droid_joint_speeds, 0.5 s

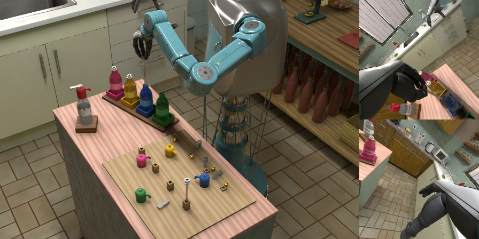R joints 26 123 -38 132 82 -30 39, 357 -426 1124, 0 0 -100, 100 0 0, 96, tips 15 -12 123, 21 106 124, 4 106 125. L joints 80 41 -57 113 84 -79 8, 440 99 1178, 0 0 -100, -50 86 0, 11, tips 15 -34 125, 24 -59 125, 7 -62 125. Torso joints 394. Base. Camera 609 1622 2098, -16 -76 -63, -98 20 0

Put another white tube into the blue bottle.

[-0.01, -0.01, -0.01, 0.00, -0.03, 0.00, 0.02, 0.00, 0.000, 0.000, 0.000, 0.000, 0.000, 0.000, 0.000, 0.000, 0.000, -0.19, 0.06, -0.11, 0.06, -0.16, 0.18, -0.04, 1.00, 0.000, 0.000, 0.000, 0.000, 0.000, 0.000, 0.000, 0.000, 0.000, 0.005, 0.000, 0.000, 0.000]
